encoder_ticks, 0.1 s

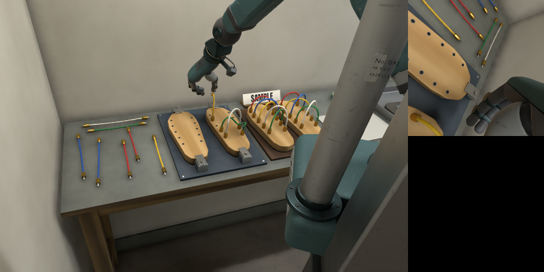R joints -55 39 98 15 -57, 417 475 123, 47 -22 -86, -17 93 -33, 22, tips 15 28 124, 21 65 125, 4 66 125. Torso joints 683. Base. Camera -436 279 612, 77 18 -61, 27 -96 6
1422,2487,3166,2218,1396,22,15,28,124,21,65,125,4,66,125,683,0,0,2048

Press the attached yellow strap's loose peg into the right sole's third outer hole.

1423,2501,3140,2247,1287,22,15,28,124,21,65,125,4,66,125,683,0,0,2048
